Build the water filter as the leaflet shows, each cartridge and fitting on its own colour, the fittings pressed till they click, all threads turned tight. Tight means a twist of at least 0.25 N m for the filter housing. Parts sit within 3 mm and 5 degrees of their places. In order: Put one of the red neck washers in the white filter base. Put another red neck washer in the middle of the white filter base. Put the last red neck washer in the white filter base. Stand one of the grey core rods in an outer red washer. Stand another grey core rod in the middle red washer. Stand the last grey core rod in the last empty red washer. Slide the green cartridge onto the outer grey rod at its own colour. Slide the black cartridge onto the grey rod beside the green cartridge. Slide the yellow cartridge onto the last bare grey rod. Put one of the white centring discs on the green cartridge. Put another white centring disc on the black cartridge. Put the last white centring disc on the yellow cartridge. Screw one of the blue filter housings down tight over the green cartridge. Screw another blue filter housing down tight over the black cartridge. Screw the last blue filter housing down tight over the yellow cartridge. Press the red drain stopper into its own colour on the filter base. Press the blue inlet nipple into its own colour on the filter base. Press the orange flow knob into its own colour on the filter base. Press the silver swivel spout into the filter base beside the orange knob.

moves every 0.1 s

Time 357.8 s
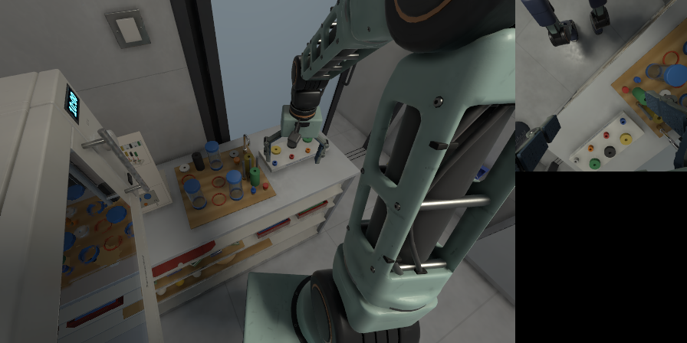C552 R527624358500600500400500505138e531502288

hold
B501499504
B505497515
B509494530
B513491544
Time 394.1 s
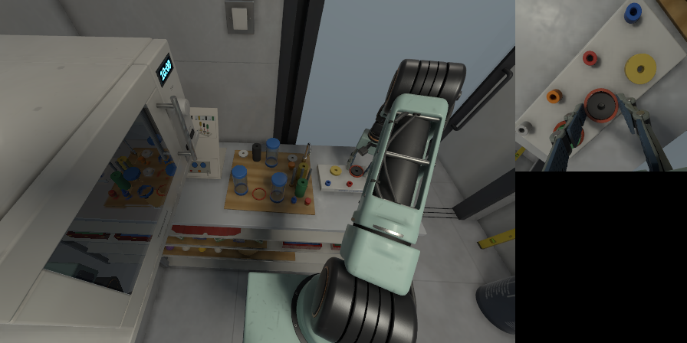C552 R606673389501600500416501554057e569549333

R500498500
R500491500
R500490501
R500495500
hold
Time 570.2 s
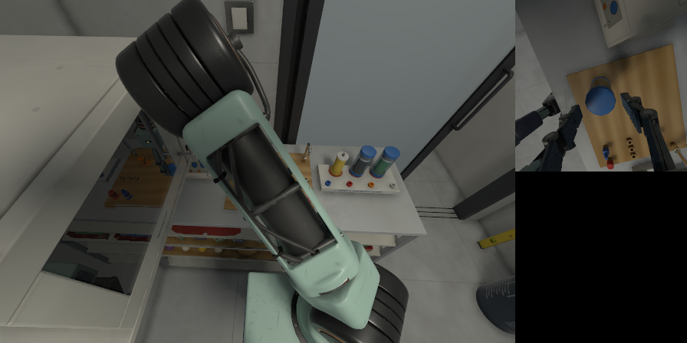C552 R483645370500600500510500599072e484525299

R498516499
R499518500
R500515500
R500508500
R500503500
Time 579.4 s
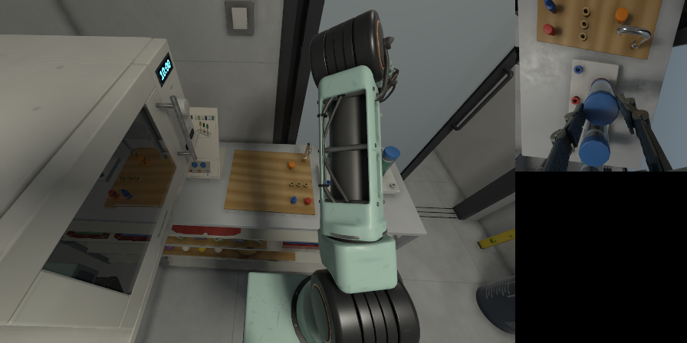C552 R584644390499600500476500597056e532536332

R502503500500553499500
R502502500500554499500
R502502500500553499500
R501502500500552499500
R501502499500553499500e485514507
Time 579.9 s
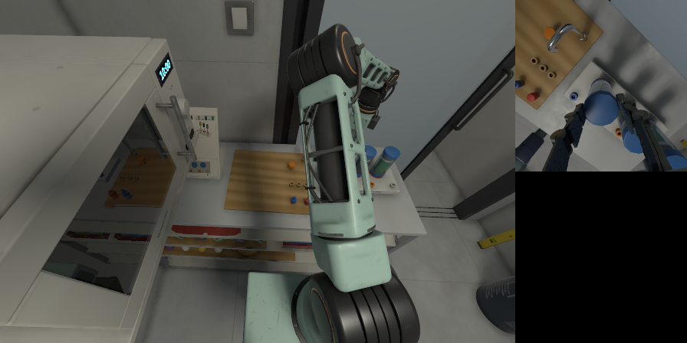C552 R584644390499600500568501574056e526541335

R501502499500553499500
R501502499500553499500
R501502499499552499500
R500502499499553499500
R500502499500553499500e488516505
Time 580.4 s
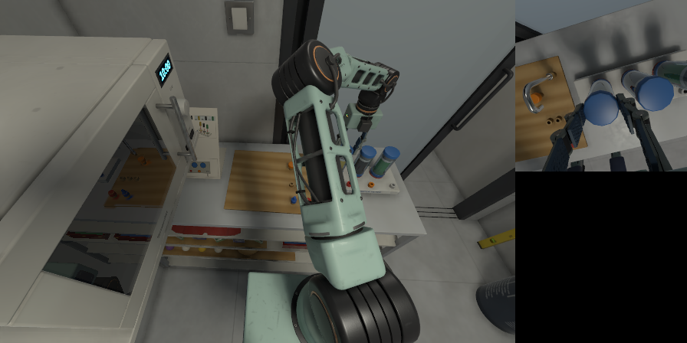C552 R584645390499600500599501483056e520548338

R500502499500548499500
R500502499500530499500
R500502499499511499500
hold
R500502499499501499500
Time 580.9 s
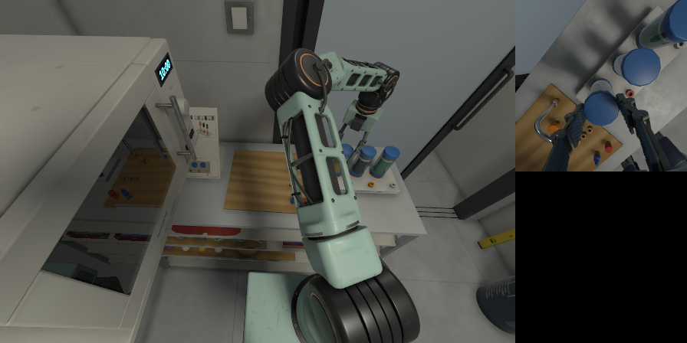C552 R584644390499600501581501441056e517551339

hold
R500502499499500499512
hold
hold
hold
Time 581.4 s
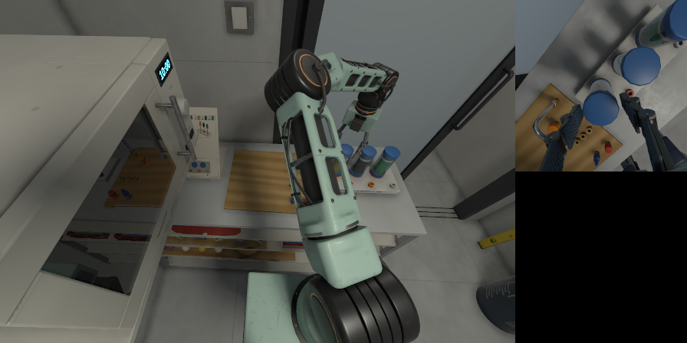C552 R584645389500600500581500441068e517551339

R500500500500497500500
R500500500500478500500
R500500500500457500500
R500500500500448500500e508489497
R501500500500446500500
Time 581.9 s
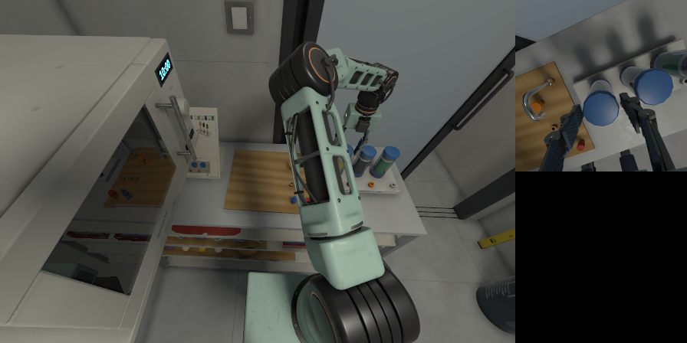C552 R584645389500600500600500491068e519548338

R500500500499448500500
R501499500499448500500
R500500501500446501500e510490496
R500500500500447501500
R500500500500447500500
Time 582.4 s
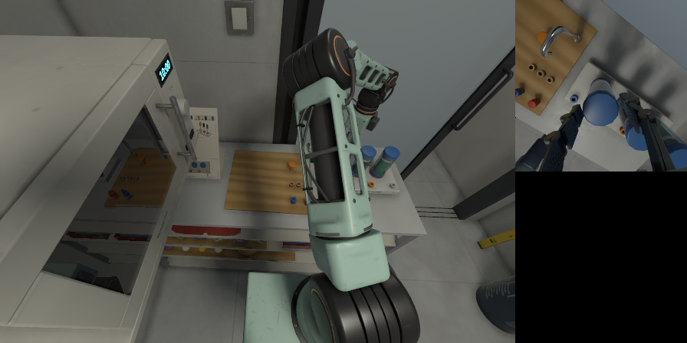C552 R584645389500600500568500573068e525542335

R501500500500447500500
R500500500500447500500
R500500501500447500500
R500500501499447500500e512493496
R500500500499448500500
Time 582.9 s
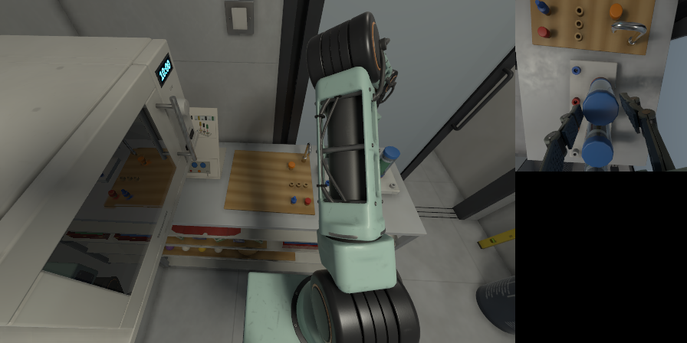C552 R584645390500600500464500593068e532536332

R500501500500446501500
R500500500500446501500
R500500500500447500500e512494495
R499500500500447500500
R499500500500447500500
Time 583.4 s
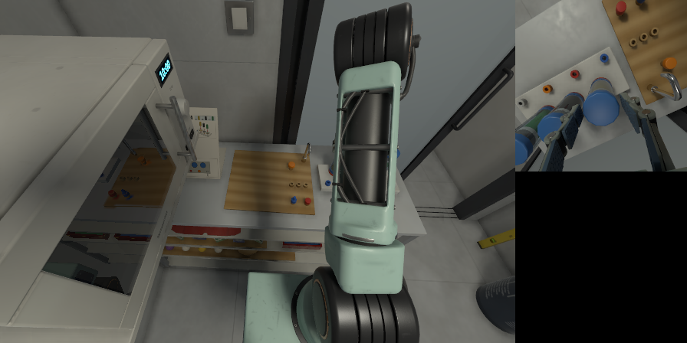C552 R584645390500600500404500527068e540532329

R500500500500447501500
R499500500500447501500
R500500500500447500500
R500500499500446500500e512497495
R499500499500446500500
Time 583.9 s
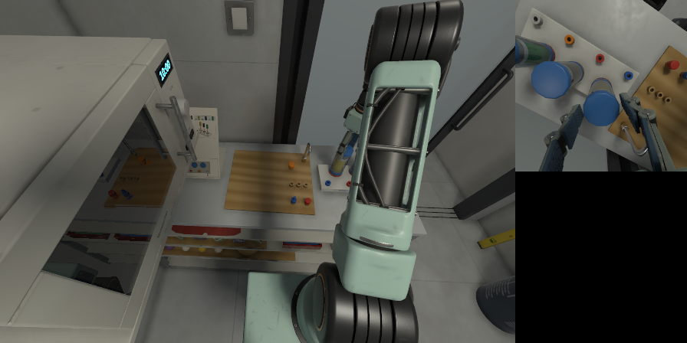C552 R584645390500600500427500432068e549529325

R499500500500448500500
R500500500500447501500
R501500500500447501500
R500500499500446500500
R499500499500447500500
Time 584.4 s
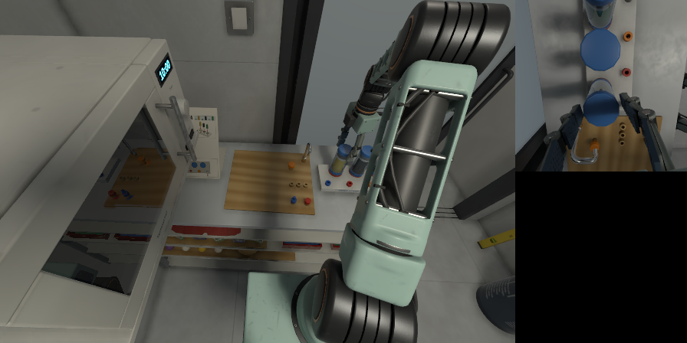C552 R584645390500600500530500405068e557528322

R500500500500451501500e512500496
R501500500501470501500
R500501500500490500500
hold
hold
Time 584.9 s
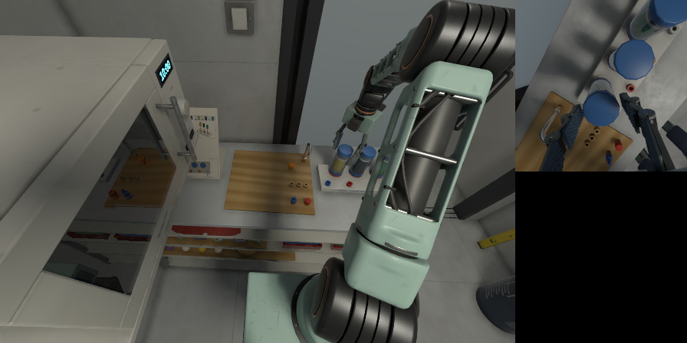C552 R584645390500600500570500429068e561528321

hold
hold
R500500500500500500484
hold
hold
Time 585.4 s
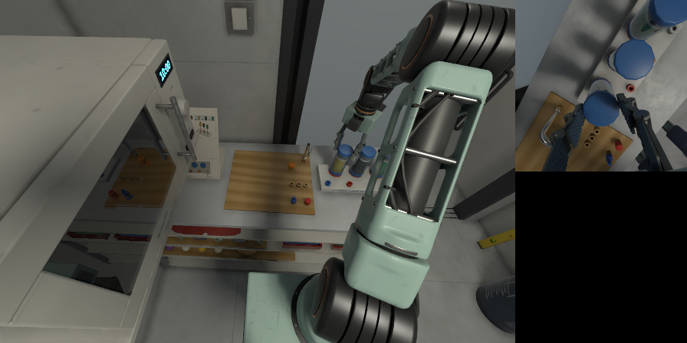C552 R584645390500600500570500429058e561528321

hold
hold
hold
R500500500500512500495
R500500500500533500500
R500500500500547500500
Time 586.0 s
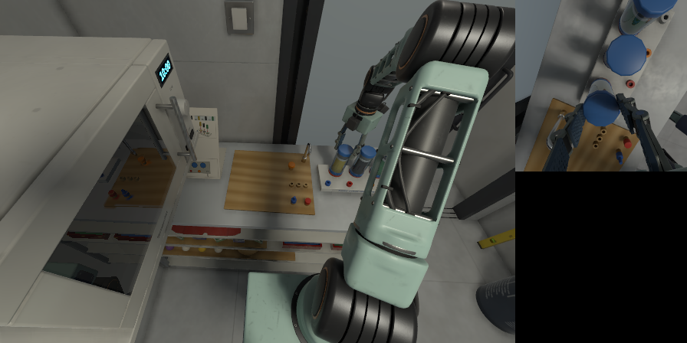C552 R584645390500600500559500419056e559528321

R500500500500551500500
R500500500500552499500
R500500500500552499500
R500500500500552499500
R500500500500551499500e482503506
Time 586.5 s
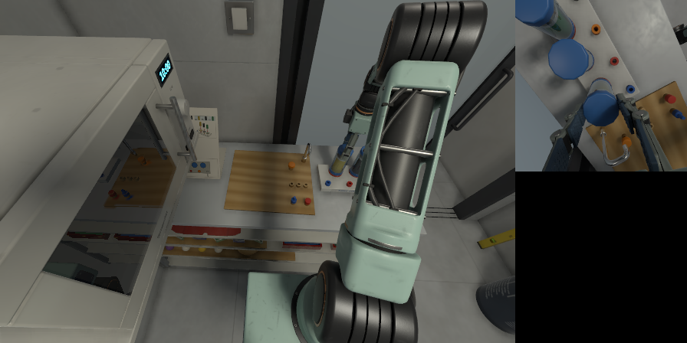C552 R584646390500600500467500406056e552529324

R500500499500552499500
R500500499500551499500
R500500499500552499500
R500499499499552499500
R500499499499551499500e482506507
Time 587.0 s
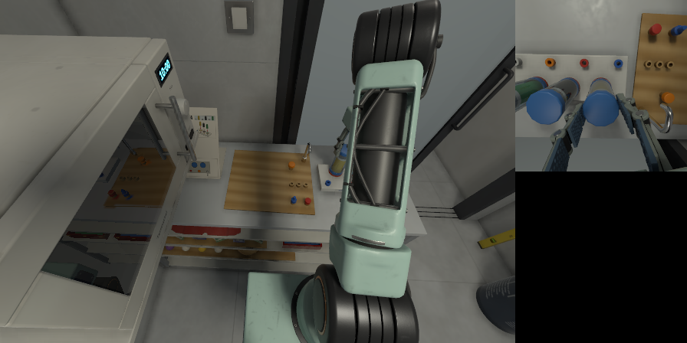C553 R584645390500600500401500487056e543531327

R500499499500551499500
R500499499500552499500
R500499499500551499500
R500499499499551499500e483509507
R500499499499552499500
